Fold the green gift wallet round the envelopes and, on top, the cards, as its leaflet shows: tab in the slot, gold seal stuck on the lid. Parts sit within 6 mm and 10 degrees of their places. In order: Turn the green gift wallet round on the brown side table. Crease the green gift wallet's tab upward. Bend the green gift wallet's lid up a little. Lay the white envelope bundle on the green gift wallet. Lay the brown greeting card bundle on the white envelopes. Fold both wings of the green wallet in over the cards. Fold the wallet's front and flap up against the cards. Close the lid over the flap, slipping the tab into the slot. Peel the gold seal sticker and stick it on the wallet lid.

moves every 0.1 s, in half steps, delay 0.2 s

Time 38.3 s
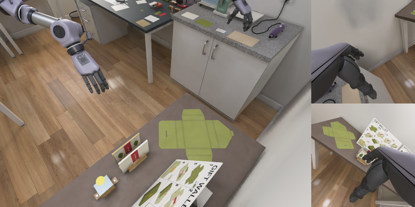C551 R434629386500600500568500427096t515488623i526605624m505606625r484606622l460602603e345565441 L621628503500600500432500573096t515512623i526395624m505394625r484394622l460398603e544608566

hold
Lt507496501i500497499m500499500
Lt537474501i501491496m500491499r500496499
Lt558443487i503475486m500478495r499486495l499495497
Lt550418467i504468477m500461483r497472485l498490493
Lt510412453i504470475m500465479r497469480l496483486
Lt486438464i502485485m500478483l496484484
Li501496496m500491491r499491492l498493493
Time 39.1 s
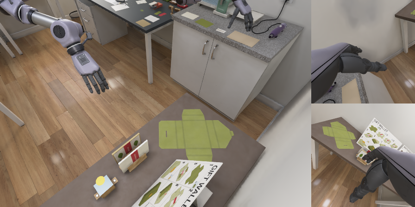C551 R434629386500600500568500427096t515488623i526605624m505606625r484606622l460602603e345565441 L621628503500600500432500573074t574460612i528373613m505370620r482379616l459393600e544608566

Lt487491496i500502502m500499499
Lt494506506i497525519m500521515r501511509l500499499
Lt492521512i494558527m500575519r505549520l505522513
Lt483535511i492580520m500601484r508590499l513562508
Lt470544501i494566505m500580455r507586460l516578477
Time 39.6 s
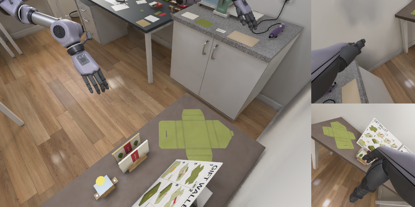C551 R434629386500600500568500427096t515488623i526605624m505606625r484606622l460602603e345565441 L621628503500600500432500573026t558400578i529366607m505353608r480360603l457382590e544608566

Lt471537494i496538496m500535454r503550447l510554458
Lt481521494l503520465
Lt492508496i500504499m500501494
Lt496502497i500504499r500500497l500500495
Rt507504501i500503499m500501500 Lt498502498i500502500l500499496
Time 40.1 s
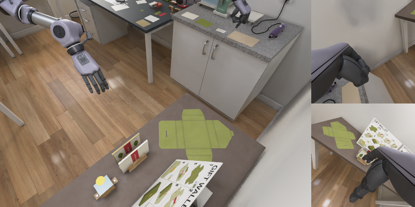C551 R434629386500600500568500427096t515488623i526605624m505606625r484606622l460602603e345565441 L621628503500600500432500573000t526452584i521451625m505456576r489460570l473462565e544608566

Rt537527501i501509496m500509499r500504499 Lr500500499
Rt558557487i503525486m500522495r499514495l499505497 Lt499501499l500500499
Rt550582467i504532477m500539482r497528485l498510493
Rt510588453i504530475m500535479r497531480l496517486
Rt486562464i502515485m500522484l496516484
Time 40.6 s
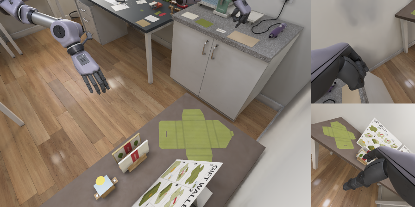C551 R434629386500600500568500427081t564525619i528621617m505622623r483616619l460605602e345565441 L621628503500600500432500573000t522455581i520453624m505457574r489460566l473462560e544608566

Ri501504496m500507493r499509492l498507493
Rt487509496i500498502m500499501
Rt495494506i497475519m500473518r501491508l500501499
Rt492479512i494442527m500427517r505445520l505478513
Rt483465511i492420520m500401482r508407496l513438508
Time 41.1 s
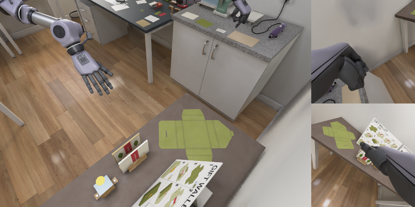C551 R434629386500600500568500427028t559601576i530638603m505649606r480642601l457618590e345565441 L621628503500600500432500573000t521456580i520453624m505457574r489460566l473462560e544608566

Rt470456502i494434505m500424453r507415461l516422477
Rt471464495i496462496m500466455r503454447l510446458
Rt480477493l503480465
Rt490489495m500499494r500499489
Rt497498498i500497499r500500497l500500495
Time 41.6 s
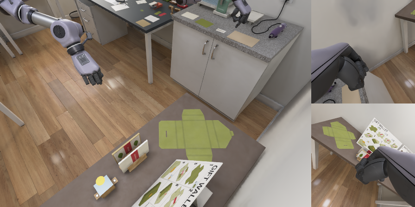C551 R434629386500600500568500427000t532555586i521551626m505544580r489541579l473539576e345565441 L621628503500600500432500573000t521456580i520453624m505457574r489460566l473462560e544608566

R499498467493504494500t498498499l500501496 L488498479497510503500
R496494415483510486500r500500499 L470496449494524507500
R503490380478512481500l500500499 L460492428494534509500
R516484370476514476500 L455490423492536509500
R547482385478510477500 L455488425490536508500
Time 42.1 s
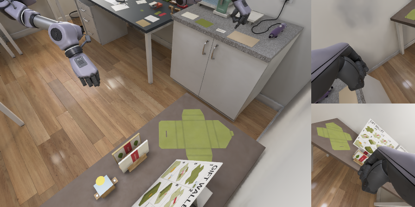C551 R434628378505600495565493425000t521544581i520547624m505543574r489540567l473538560e347574444 L618628498498600498438500579000t521456581i520453624m505457574r489460566l473462560e544608563

R578480406482506478500 L453488426490536508500
R607480433486500481500 L453486424489536506500
R624482457489494485500 L453486426487534505500
R638484479492490488500 L448488427487534505500
R643484492494488489500 L450486430485534503500
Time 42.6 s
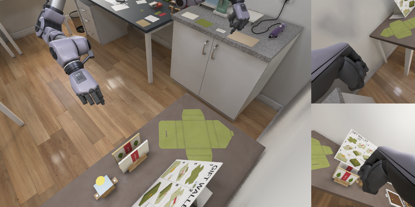C551 R449623350523595478556469424000t521544581i520547624m505543574r489540566l473538560e376602443 L606625478490599492467504594000t521456580i520453624m505457574r489460566l473462560e543606549

R636486503494486490500 L448486429485534503500
R631490510495486493500 L445488431483532502500
R630490516495486495500 L445488433484532501500
R632490522493484494500 L443490434482532500500
R631490528493482494500 L445488435482532500500
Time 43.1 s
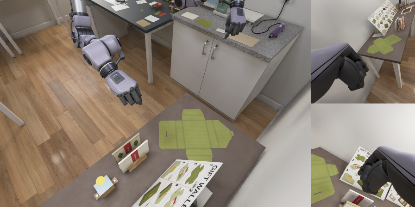C551 R486620348535591477561460432000t521544581i520547624m505543574r489540566l473538560e415609442 L591622458483597483497516599000t521456580i520453624m505457574r489460566l473462560e540603537

R629492536493480494500 L440488436480530500500
R630492540493480494500 L438488435478530499500
R626492544493480496500 L437488439478530499500
R622490549491480496500 L439488442478530499500
R623488557489480496500 L435486441476530499500
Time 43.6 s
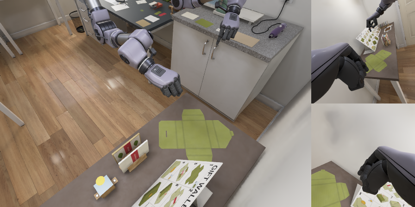C551 R524617357543588479570453447000t521544581i520547624m505543574r489540566l473538560e446602446 L574618439477593471528535589000t521456580i520453624m505457574r489460566l473462560e535599524

R622488561489480496500 L435484443476528499500
R619488563488478497500 L434484445476528499500
R592488548492482498500 L450486456482520498500
R542494523 L478494481490510500500
hold
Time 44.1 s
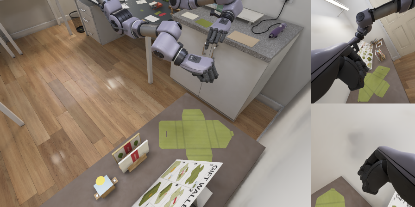C551 R557614372549584479577446467000t521544581i520547624m505543574r489540566l473538560e464591451 L556614423469586459550552570000t521456580i520453624m505457574r489460566l473462560e531594515

L500502502500500500500
L500500500
hold
hold
B502500499
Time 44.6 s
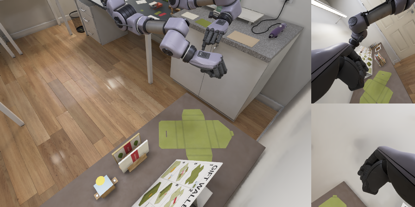C551 R559613374550584479578446468000t521544581i520547624m505543574r489540566l473538560e464591451 L555613422468585458552553567000t521456580i520453624m505457574r489460566l473462560e531594515

B511502490
B526505476
B540507462
B549508454
B549508454
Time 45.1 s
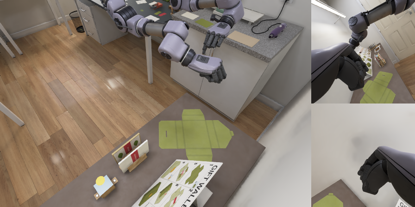C551 R556614361549584476576446463000t521544581i520547624m505543574r489540566l473538560e466591444 L555614410466585460556553564000t521456580i520453624m505457574r489460566l473462560e536594504

R500502500500500500500 B541507462
R500502502 B526504475
hold
hold
hold
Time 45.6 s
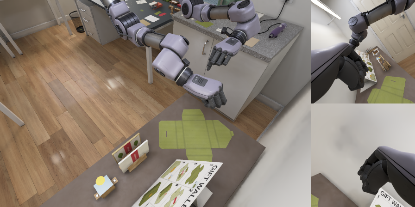C551 R549613337546584471571446455000t521544581i520547624m505543574r489540566l473538560e469591431 L553613386461585464563553557000t521456580i520453624m505457574r489460566l473462560e546594482

hold
hold
hold
hold
R500504500 L500504500
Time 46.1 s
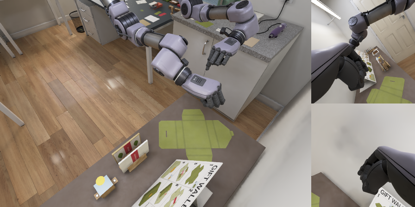C551 R549613338546584471571446455000t521544581i520547624m505543574r489540566l473538560e468591431 L553614387461585464562553557000t521456580i520453624m505457574r489460566l473462560e545594483

R500512500e500512500 L500512500e500512500
R500522500e500524500 L500522500e500522500
R500530500e500532500 L500530500e500532500
R500536500e500538500 L500536500e500538500
R500548500e500544500 L500548500e500544500
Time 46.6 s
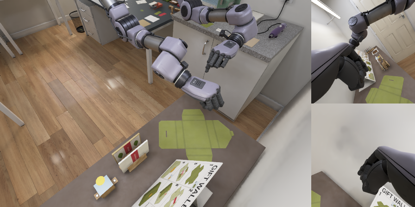C551 R549618338546584471571446455000t521544581i520547624m505543574r489540566l473538560e469595431 L553618387461585464562553557000t521456580i520453624m505457574r489460566l473462560e545598483

R500554500e498544500 L500554502e500544502
R500550500e500544500 L500550500e500544500
R500546500e500544500 L500544500e500542500
R500544500e500544500 L500542498e500542500
R500540500e500542500 L500540500e500542500
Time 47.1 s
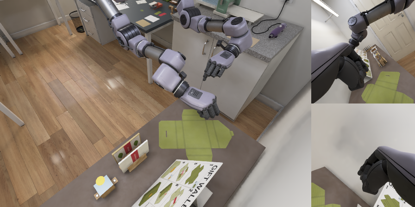C551 R549629338546584471571446455000t521544581i520547624m505543574r489540566l473538560e468604431 L553630387461585464562553557000t521456580i520453624m505457574r489460566l473462560e545607483

R500540500e500544500 L500542500e500544500
R500542500e500544500 L500542500e500544500
R500546500e500544500 L500544500e500544500
R500544500e500544500 L500542500e500544500
R500542500e500542500 L500542500e500542500
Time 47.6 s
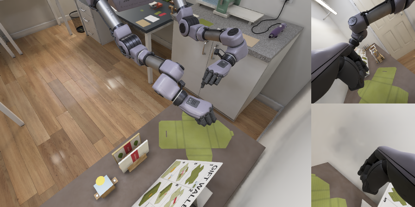C551 R549641338546584471571446455000t521544581i520547624m505543574r489540566l473538560e468615431 L553641387461585464562553557000t521456580i520453624m505457574r489460566l473462560e545619483

R500544500e500542500 L500544500e500542500
R500544500e500544500 L500544500e500544500
R500542500e500544500 L500542500e500544500
R500542500e500546500 L500544500e500544500
R500542500e500544500 L500544500e500544500
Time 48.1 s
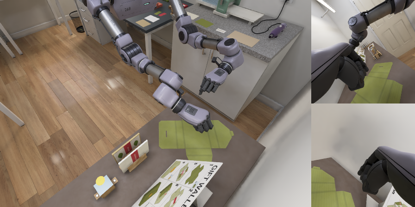C551 R549652338546584471571446455000t521544581i520547624m505543574r489540566l473538560e468627431 L553652387461585464562553557000t521456580i520453624m505457574r489460566l473462560e545630483

R500542500e500542500 L500542500e500542500
R500542500e500542500 L500542500e500542500
R500542500e500542500 L500542500e500542500
R500540500e500542500 L500540500e500540500
R500542500e500544500 L500542500e500542500
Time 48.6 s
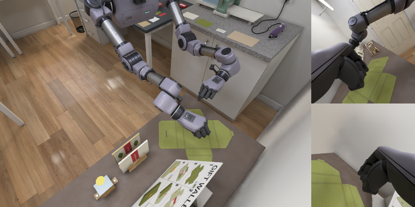C551 R549664338546584471571446455000t521544581i520547624m505543574r489540566l473538560e468638431 L553664387461585464562553557000t521456580i520453624m505457574r489460566l473462560e545642483

R500542500e500544500 L500540500e500542500
R500538500e500542500 L500536500e500542500
R500530500e502540500 L500530500e500540498
R500518500e500528500 L500518500e500528498
L500508500
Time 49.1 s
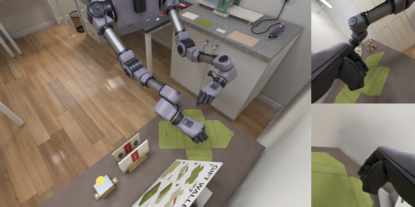C551 R549674338546584471571446455000t521544581i520547624m505543574r489540566l473538560e468649431 L553674387461585464562553557000t521456580i520453624m505457574r489460566l473462560e545653483

hold
hold
hold
hold
R502532498 L502532498
R507560497 L507558495
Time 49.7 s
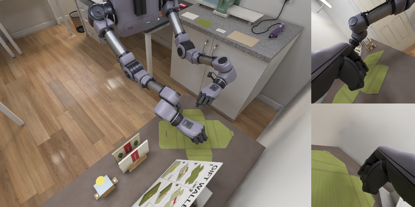C551 R549676338546584471571446455000t521544581i520547624m505543574r489540566l473538560e469653431 L553676387461585464562553557000t521456580i520453624m505457574r489460566l473462560e545656483

R505558497 L507558497
R502534498 L504536499
R500524498 L502526500
R500524500 L500520500
R500514500 L500514502
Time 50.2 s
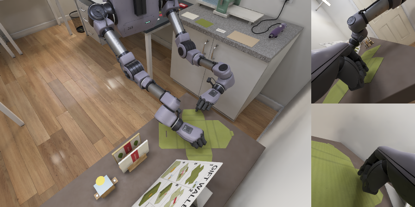C551 R550686338546584471571446455000t521544581i520547624m505543574r489540566l473538560e468652430 L554686387461585464562553557000t521456580i520453624m505457574r489460566l473462560e546655483

Ri500501500 Li500499500
R498506502
Ri500502501 Li500498501
R495504503i500504502 Li500497501
R481506514500500500500i500502501 L496504507i500498501
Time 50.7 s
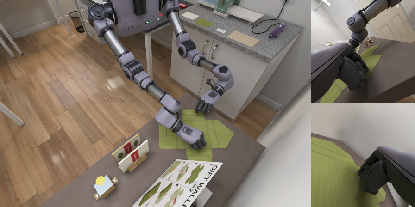C551 R550688338546584471571445455000t521544581i520547624m505543574r489540566l473538560e468651430 L554688387461585464562553557000t521456580i520452624m505457574r489460566l473462560e547655483

R463504529i500498499 L495504515i500503499
R451504538i500495498 L491504521
R451504538i500496499 L493502521i500503499
R449504536i500495498 L494504519i500503499
R449504536 L496504520
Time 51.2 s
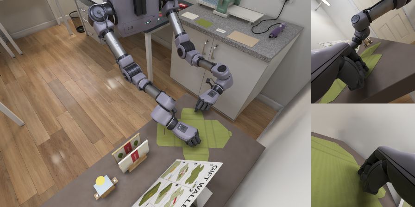C551 R544688342546584471571445455000t521544581i521550625m505543574r489540566l473538560e464661436 L553688389461585464562553557000t521456580i520452625m505457574r489460566l473462560e545658485

R449504538 L493504521
R451506538i500494498 L493504521
R451506538 L493504521
R453506537i500495498 L495504522
R451506538 L495504522
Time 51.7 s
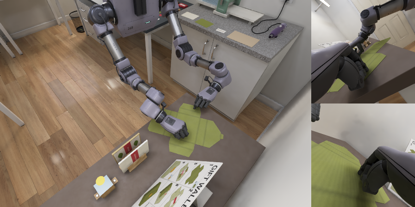C551 R530688352546583470570445455000t521544581i520548625m505543574r489540566l473538560e453675448 L552688394461585464562553557000t521456580i520453624m505457574r489460566l473462560e543664490

R450506540 L493504521
R450506540i500499499 L490504518
R450506540 L488504518
R452506541 L486504515
R452506541 L486504515
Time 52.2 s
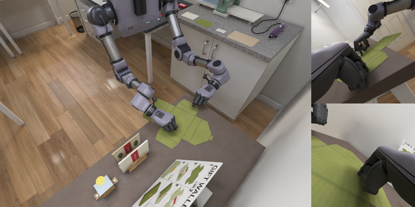C551 R519688361546583470570445455000t521543581i520546624m505543574r489540566l473538560e446681456 L551688398461585464562553557000t521456580i520452625m505457574r489460566l473462560e542668493

R452506541 L486504517i500504499
R457506540 L486504515
R471506529i500499500 L492504510
R487506512 Li500505498
Ri500499500 L499504504
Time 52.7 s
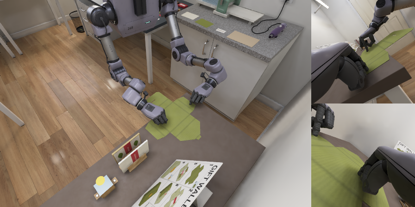C551 R508688371546583470570445455000t521543581i520546624m505543574r489540566l473538560e436686465 L548688401461585464562553557000t521456580i521451625m505457574r489460566l473462560e538671496

L499504504i500506498
R499504504 L501504506
R501506516i500497499 L502506521
R504506528 L503506535
R503506525i500496499 L501506531
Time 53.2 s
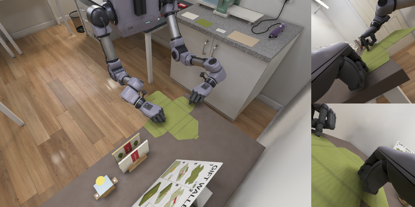C551 R506688373546584471571445455000t521544581i520548625m505543574r489540566l473538560e435687467 L547688402461585464562553557000t521456580i520453625m505457574r489460566l473462560e538672497

hold
Ri500495498 L499506504
Li500506498
R499504504 L501502504
R505490507500496500500i500494498 L507484506506494501500
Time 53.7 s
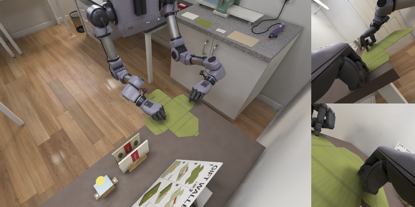C551 R507688376546583470570445455000t521544581i520548625m505543574r489540566l473538560e436687470 L548688406461585463562553557000t521456580i520453625m505457574r489460566l473462560e538674500

R512476513500492500500 L519466506510488502500
R522468521500484498500i500497499 L538464506516474503500i500501500
R535470528501476496500i500502501 L554472506523462505500i500497501
R543478538501468494500 L561482509529456508500
R550484545502464492500i500502501 L565484510529454508500
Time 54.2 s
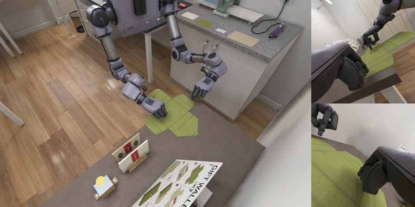C551 R509685379548583473573445459000t521544581i520544623m505543574r489540566l473538560e438687468 L552683407463586466556550566000t521456580i520456623m505457574r489460566l473462560e539674501

R553488546502462492500i500502501 L567486510529452506500
R555486547502460492500 L569486511531452507500
R553486546502460492500 L566486508531454507500
R553486546502460492500 L566486508531454507500
R555488547504460493500 L568486509531452507500
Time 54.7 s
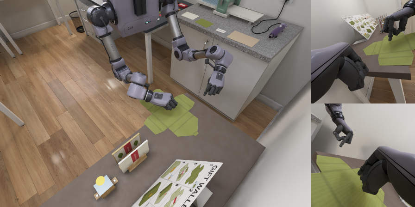C551 R523680391559580491579441484000t521544581i520547624m505543574r489540566l473538560e443684464 L569679410469592476518530594000t521456580i520455624m505457574r489460566l473462560e543673501

R557488547504460493500 L570486509531452507500
R557488547502460492500 L570484509529452506500
R557486547502460492500 L568486509531452507500
R557486547502460492500 L568486509531452507500
R557486547502460492500 L570486509532454505500
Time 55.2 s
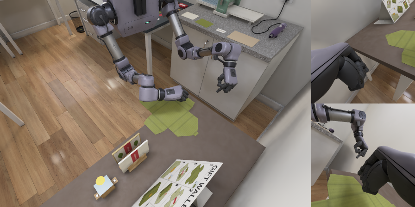C551 R539676405563576517575435513000t521544581i520547624m505543574r489540566l473538560e455678458 L589675413470595490471500596000t521456580i520455624m505457574r489460566l473462560e550664494

R558488545502460492500 L570486509532454505500
R557488547501460494500 L570486509531452507500
R557486547501460494500 L568488509531454507500
R558486545501462494500 L570488509531454507500
R559486548502462492500 L570486509531452507500
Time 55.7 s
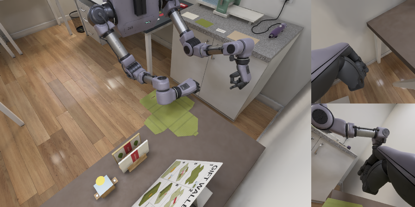C551 R553673418558572538562430536000t521544581i520547624m505543574r489540566l473538560e466670453 L606672416465594502437475574000t521456580i520455624m505457574r489460566l473462560e557653487

R554488544502464492500 L567486510530456504500
R533492528501476496500 L541492507518474502500
R510498508
hold
L496504501500500500500
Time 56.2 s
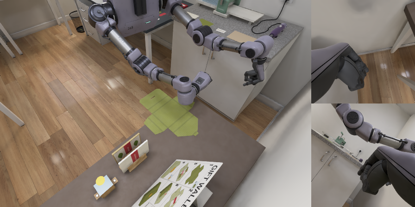C551 R566669429547568556544427552000t521544581i520547624m505543574r489540566l473538560e479654445 L622668418457590511418456537000t521456580i520455624m505457574r489460566l473462560e565629478

hold
hold
hold
hold
hold
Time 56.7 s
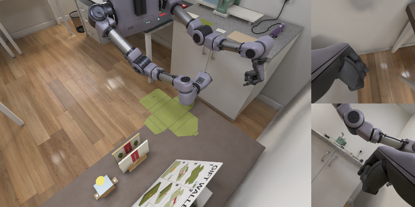C551 R566670429547568556544427552000t521544581i520547624m505543574r489540566l473538560e479654445 L622669419457590511418456537000t521456580i520455624m505457574r489460566l473462560e565629478

R500500500
hold
hold
B500499496
B501497486
R498500500 L498500498 B503493470
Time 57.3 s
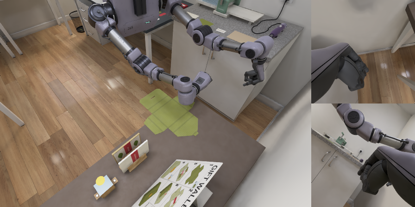C551 R566670429547568556544427552000t521544581i520547624m505543574r489540566l473538560e479654445 L621669419457590511418456537000t521456580i520455624m505457574r489460566l473462560e565630478

B504489454
B505486441
B506484433
B506484430
B506483428
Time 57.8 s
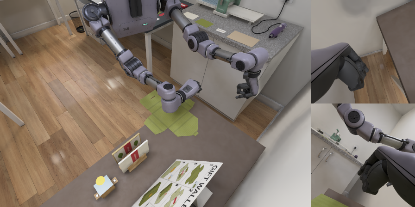C551 R544670408556568547553427544000t521544581i520547624m505543574r489540566l473538560e461655439 L597669387459590518426456551000t521456580i520455624m505457574r489460566l473462560e552629456

B506484432
B505486441
B504489452
B503493467
B502496483
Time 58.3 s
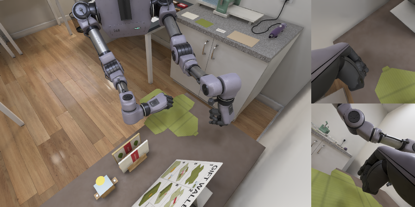C551 R512670387565568533561427531000t521544581i520547624m505543574r489540566l473538560e440655435 L559669355464590527439456566000t521456580i520455624m505457574r489460566l473462560e532629434

hold
hold
hold
hold
hold
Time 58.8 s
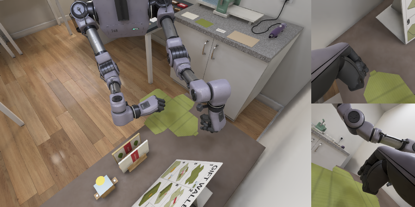C551 R505670384566568530562427528000t521544581i520547624m505543574r489540566l473538560e433655435 L551669350466590528441456568000t521456580i520455624m505457574r489460566l473462560e525629428

R500534500 L502536500
R502568500 L503570503
R502570502 L501574506
R500554502 L499556504
R500540498 L500540500
